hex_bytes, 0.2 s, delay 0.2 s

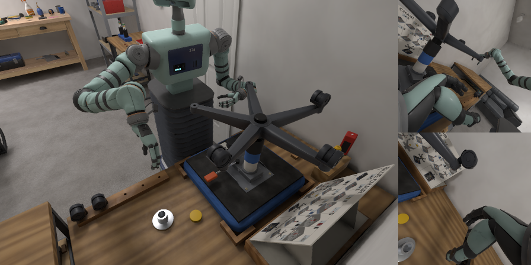R -170 481 459, -12 98 -17, 58 -7 -81, 65, tips 12 1 104, 18 78 105, 4 78 105. L 91 572 951, -99 8 -7, -7 0 100, 50, tips 12 -8 105, 18 -71 105, 3 -70 105. Base. Camera 839, -2 64 77, 100 3 0

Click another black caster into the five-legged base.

71B6B89A680A899802324800800800800800800800800800800800800800800800608800800800800800800800800800800800800
